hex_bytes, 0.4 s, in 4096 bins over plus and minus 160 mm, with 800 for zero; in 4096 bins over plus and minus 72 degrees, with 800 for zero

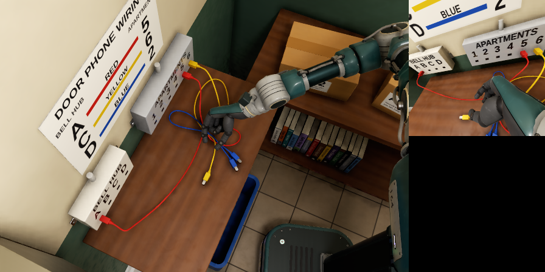R 11 996 427, -34 64 -69, -78 22 59, 14, tips 15 26 124, 15 68 125, 7 44 74, -10 40 66, -21 39 59. Base. Camera 1112, -1 91 41, 100 1 0

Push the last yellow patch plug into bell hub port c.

767779B3F83374D62ED93800800800800800800800800800800800800800800800800800800
